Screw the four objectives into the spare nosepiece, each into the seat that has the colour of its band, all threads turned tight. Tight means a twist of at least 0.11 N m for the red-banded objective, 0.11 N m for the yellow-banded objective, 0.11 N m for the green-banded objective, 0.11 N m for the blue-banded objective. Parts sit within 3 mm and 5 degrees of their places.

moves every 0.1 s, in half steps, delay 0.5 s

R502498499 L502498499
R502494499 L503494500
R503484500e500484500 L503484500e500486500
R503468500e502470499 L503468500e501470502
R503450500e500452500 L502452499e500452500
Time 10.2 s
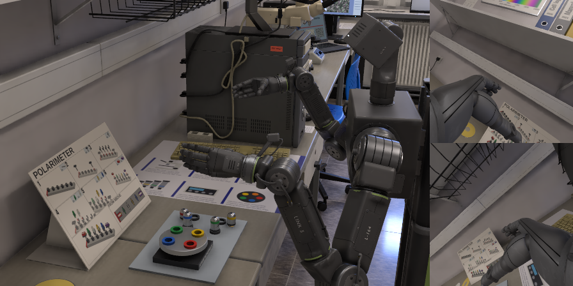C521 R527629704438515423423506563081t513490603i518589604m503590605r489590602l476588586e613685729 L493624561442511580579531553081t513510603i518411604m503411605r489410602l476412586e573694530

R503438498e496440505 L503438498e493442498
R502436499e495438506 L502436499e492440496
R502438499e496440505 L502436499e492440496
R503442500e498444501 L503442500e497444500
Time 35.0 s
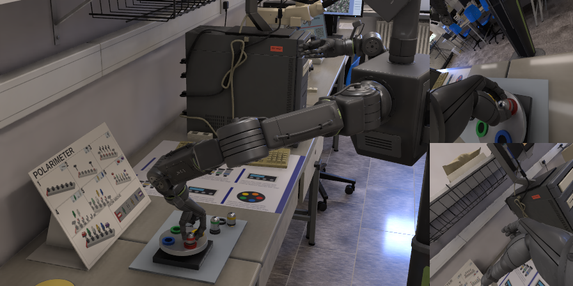C521 R578599722411515458458506591081t513490603i518589604m503590605r489590602l476588586e667655706 L484694584483598493410481460019t512476604i520444605m505443605r492465548l482465543e516610535

L502498499500546500500
L502498499
Lt503474489i498513496r500499499l500499499
Lt502480493i499510498m500512496
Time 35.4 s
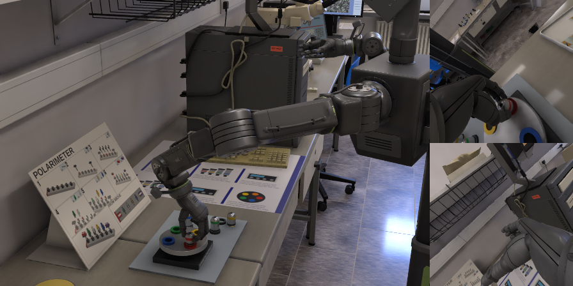C521 R579599722411515458458506591081t513490603i518589604m503590605r489590602l476588586e667655707 L484694584483598509412481544019t512476604i520445605m505444605r492465548l482465543e511608544

hold
Lt501491498i499504499m500506498
L502498499500496500500t500499500i499500500m500500499r500501501l500501501
L502500499500486500500t500501500i499499500m500499500e500496503
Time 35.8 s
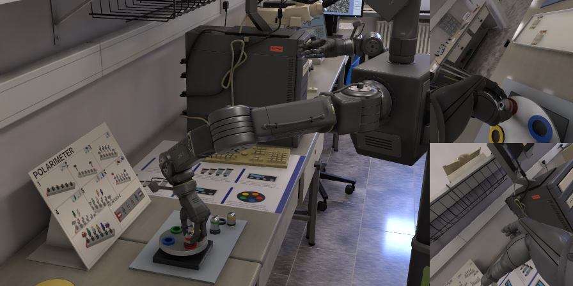C521 R579599722411515458458506591081t513490603i518589604m503590605r489590602l476588586e668655706 L484694585487598513429481568019t513476604i520445605m505444605r492465547l482465543e511607546

L502500499500472500500t500501500i500498500m500498500
L503498500501440502500t500501499i500498499m500497500
L503498500501400502500t500503500i500496500m500495500
L504498502500370500500t500505500i500495500r500500502l500500502e509508473
L503500500500354500500m500498500r500501505l500500503
L501498502502350499500t500502500i500499500e516500455
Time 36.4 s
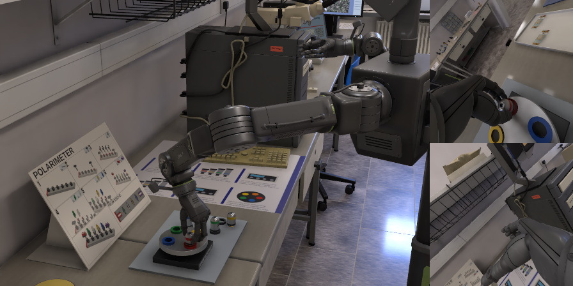C521 R579599722411515458458506591081t513490603i518589604m503590605r489590602l476588586e667655706 L484694584486598512426482565023t512479605i520443606m505443605r492466548l481465543e511607547

L498498501502348499500i500501500m500501500l501501504
L498498501502348499500r500500503l501502504
L500498500502350499500l501501503
L500498500502350499500
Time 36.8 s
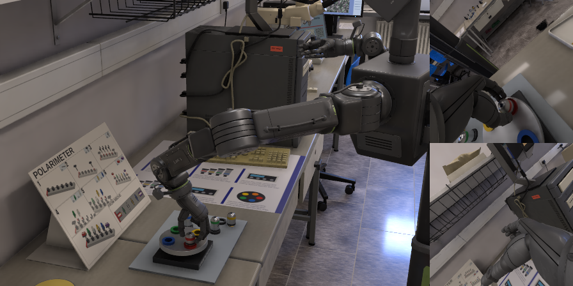C521 R579599722411515458458506591081t513490603i518589604m503590605r489590602l476588586e667655706 L485694584481598503403481515031t512482605i520439605m506438606r492466549l481466544e512607544

L500498500500350500500
L500498500501354502500r500500501
L501498502503360500500
L501496502504366502500e532504463
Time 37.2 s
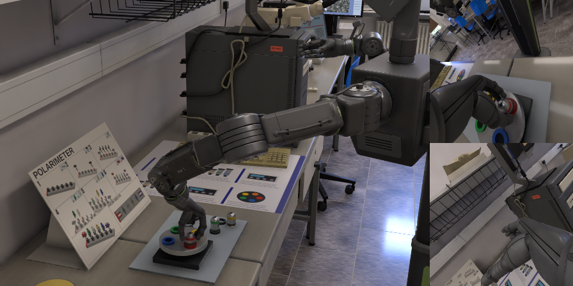C521 R579599722411515458458506591081t513490603i518589604m503590605r489590602l476588586e667655707 L484694584486598487427481435032t512483605i520439605m506439605r492467554l482467549e515607535

L501496502503370500500
L501498502503372500500
L498498501501366502500
L497498500501358502500
